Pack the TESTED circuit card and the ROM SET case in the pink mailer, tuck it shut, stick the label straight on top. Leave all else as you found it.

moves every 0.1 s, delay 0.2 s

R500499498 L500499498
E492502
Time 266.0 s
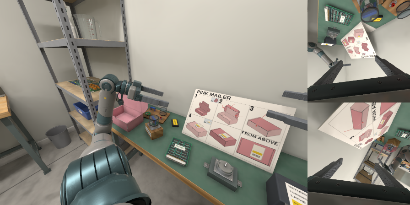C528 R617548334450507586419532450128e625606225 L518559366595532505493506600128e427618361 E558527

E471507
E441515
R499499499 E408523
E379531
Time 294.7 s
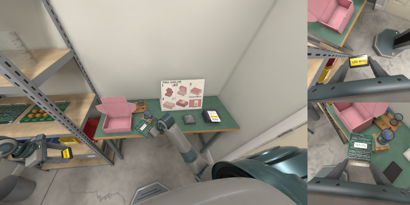C547 R496680342468592524561500579087e570662270 L377665300525595519561500421074e348603203 E482546

R433493526501477501500
R434494528501477501500
R435494529500477501500e453475549
R435495531500477501500
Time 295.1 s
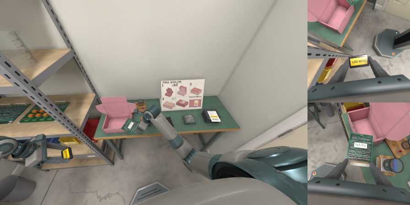C547 R475678350463592515538500592087e557657288 L377665300525595519561500421074e348603203 E482546

R435496531500477502500
R435498531501477502500
R440500529501478502500
R457500520501484501500
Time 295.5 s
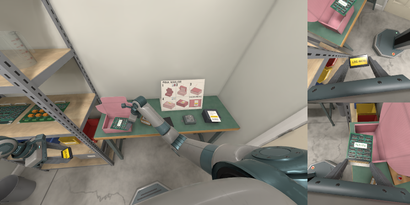C547 R454677360461592504513501599087e542648304 L377665300525595519561500421074e348603203 E482546

R476500511
R492499504501497501500
hold
hold
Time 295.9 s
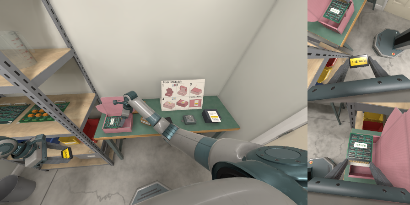C547 R440678366460592498496501600087e531638314 L377665299525595519561500421074e348603202 E482546

hold
R499509512500500501500
R498518523
R498526526
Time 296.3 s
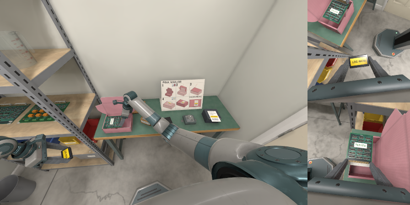C547 R440678367460591498496500600087e530638315 L377665300525595519561500421074e348603203 E482546

R499531521
R500534512501500501500
R501535506
R502534501
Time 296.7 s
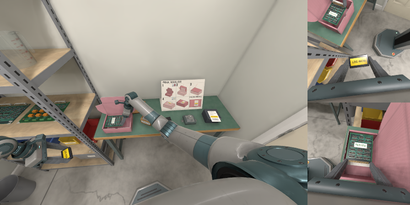C547 R439687374459591497495501600087e528635317 L377665300525595519561500421074e348603203 E482546

R502532500
R502529499
R501525499
R501517499
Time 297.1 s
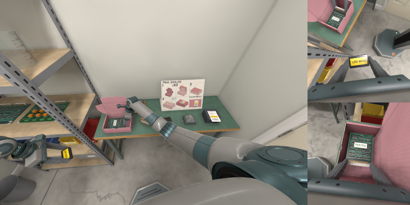C547 R439698375459591498495500600087e527636316 L377665300525595519561500421074e348602203 E482546

R501509499500500500510
hold
hold
hold
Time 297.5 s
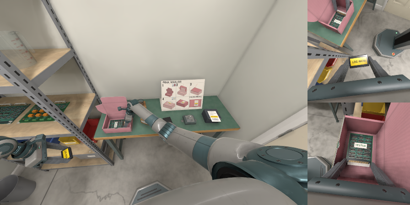C547 R439704375459591498495500600097e526636315 L377665300525595519561500421074e348603203 E482546

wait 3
R501498499
hold
hold
R501498499
hold
hold
R502482499 L510501512500497500500
R502465499 L519503525500495500500
R502447499 L526506536500492500500
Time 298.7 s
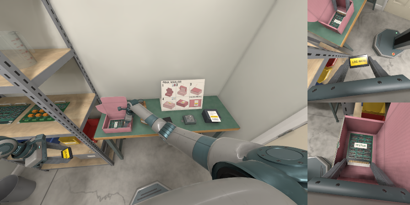C547 R439704375459591498495500600097e526636316 L377665300525595519561500421074e348603203 E482546

R502437496 L528506542500492501500
R502435486 L528506543500491501500
R504438476500502501500 L527506543501491501500
R509441473501508503500e509513487 L527505543501491500500
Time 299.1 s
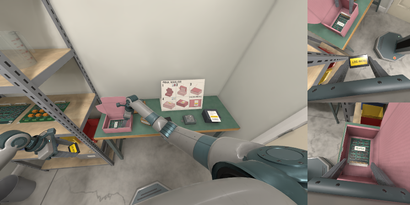C547 R439690375459591498495500600097e528635317 L384667309524595520566499425074e352611212 E482546

R515442475502515506478e512519480 L526505542501491500500
R522450469503520508500e516528469 L527505543500492500500
R528460459503523508500 L527506543500492500500
R532474449503524508500 L527506543500492501500
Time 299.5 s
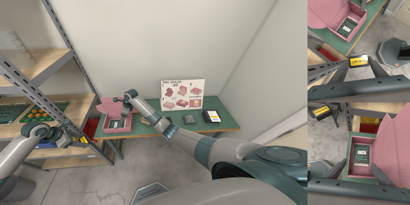C547 R441671368456590503502498600086e531639314 L392670323521595522573500432074e358620226 E482546

R533485443503524509500 L526506543501491501500
R533495440504524509500 L526506542501491501500
R533504440504524509500 L527506542501491500500
R533515442503524509500e529531411 L527505542501491500500
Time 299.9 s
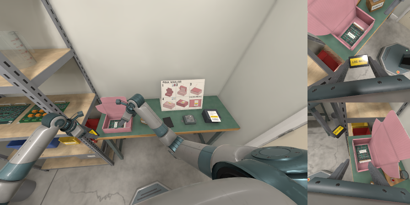C547 R449660354451585518528495596075e538650299 L400672337519595524579500439074e366626240 E482546

R532526446503524509500 L528506542500491500500
R529539457503524509500 L529506542500491500500
R525550470504524508500 L530507541500491501500
R520559487504524508500 L532507536501492501500
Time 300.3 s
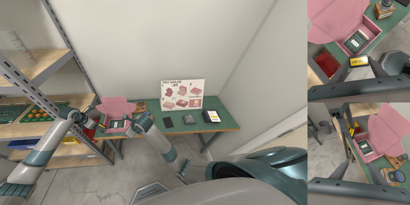C547 R459664336450579535553496585075e547661271 L408674350517595526585500447074e375630253 E482546

R514561498504522508500 L532507530501492501500
R509546503503516506500 L524506519
hold
hold
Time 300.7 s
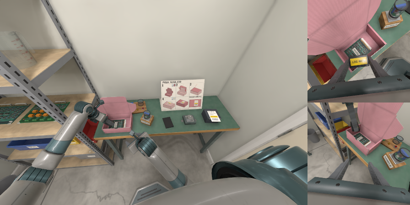C547 R465681330455573551574498568075e556664244 L418677363514595527589500455074e385632265 E482546

L502499500
hold
hold
hold
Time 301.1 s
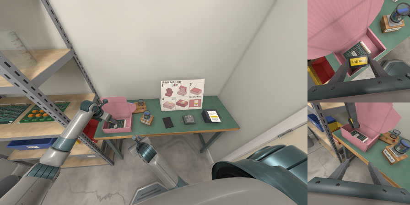C547 R466688330457571556579500562075e557663238 L421678365513595528591500458074e388632267 E482546

L501507511500499500500
L501516522500498500500
L501525526
L501530522
L501533513501499500500
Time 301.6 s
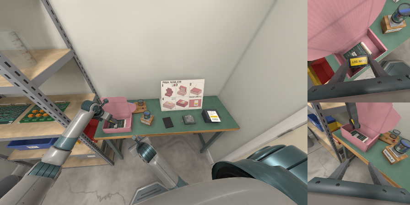C547 R466688330457571556579499562075e557663239 L421680368513595528591500458074e390632269 E482546

L500534505
L500534500
L501532499
L501529499
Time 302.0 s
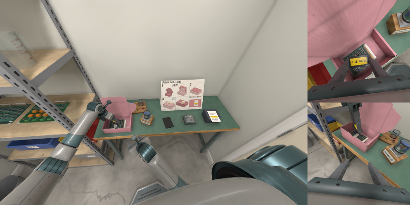C547 R466688330457571556579499562075e556663238 L421691373513595528591500459074e394633272 E482546

L501524500
L501516500
L501508499500500500517
hold
